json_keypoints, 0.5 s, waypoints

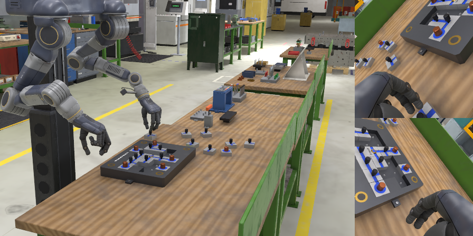R 280 -288 133, 0 0 -100, 86 51 1, 29, tips 15 25 124, 24 69 126, 6 69 125, -10 40 66, -21 39 59. L 223 273 54, 0 0 -100, -94 34 0, 18, tips 15 -30 124, 24 -62 125, 6 -64 125, -10 -40 66, -21 -39 59. Base. Camera 1036 -1453 640, -35 90 -27, 93 37 2
{"right": {"points": [279.7, -288.8, 253.0, 258.9, -300.7, 132.9, 301.5, -275.8, 133.2], "thumb": [14.5, 24.6, 124.5], "index": [24.1, 68.7, 125.8], "middle": [6.4, 69.3, 125.3], "ring": [-9.7, 40.3, 65.7], "little": [-21.5, 39.4, 59.3]}, "left": {"points": [222.5, 273.7, 173.7, 205.0, 279.5, 53.6, 240.8, 266.6, 53.8], "thumb": [14.7, -29.7, 124.1], "index": [24.3, -61.9, 125.4], "middle": [6.2, -63.7, 125.5], "ring": [-9.8, -40.5, 65.6], "little": [-21.4, -39.0, 59.4]}, "base": [0.0, 0.0, 0.000]}

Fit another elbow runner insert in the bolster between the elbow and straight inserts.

{"right": {"points": [280.3, -289.1, 252.1, 259.6, -301.5, 132.0, 302.2, -276.2, 132.3], "thumb": [14.7, 24.5, 124.5], "index": [24.1, 68.9, 125.9], "middle": [6.4, 69.4, 125.3], "ring": [-9.8, 40.4, 65.8], "little": [-21.0, 39.2, 59.3]}, "left": {"points": [222.5, 273.4, 155.7, 211.8, 277.1, 35.6, 234.0, 269.0, 35.7], "thumb": [14.8, -37.2, 124.1], "index": [23.9, -56.1, 125.2], "middle": [6.2, -56.7, 125.1], "ring": [-9.9, -40.5, 65.4], "little": [-21.2, -39.0, 59.5]}, "base": [0.3, -0.6, -0.001]}
